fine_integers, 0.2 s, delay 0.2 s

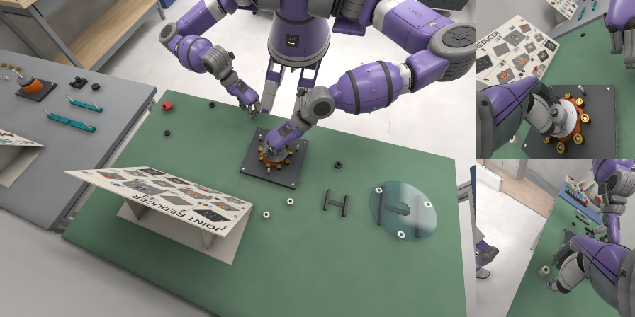R 351 -78 53, 0 0 -100, 17 99 0, 29, tips 15 25 124, 24 69 125, 6 69 125, -10 40 66. L 492 73 56, 0 0 -100, -68 74 0, 32, tips 15 -22 124, 24 -69 125, 7 -70 125, -11 -43 56. Base. Camera 876 136 696, -42 -24 -88, -36 93 -8
35126,-7758,5252,-2714,-31280,16,2901,1476,2462,12446,2407,6863,12547,645,6863,12548,-994,4011,6561,49242,7253,5556,-11391,29256,-61,3246,1493,-2205,12390,2425,-6918,12524,686,-6984,12533,-1073,-4322,5562,0,0,0

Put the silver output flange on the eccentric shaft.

35123,-7734,5246,-2715,-31279,24,2902,1486,2420,12450,2406,6869,12545,647,6801,12544,-995,4042,6534,49434,6925,5318,-11421,29276,36,1723,1595,-4325,11830,2294,-6027,12331,665,-5973,12249,-1076,-4329,5565,-3,6,2
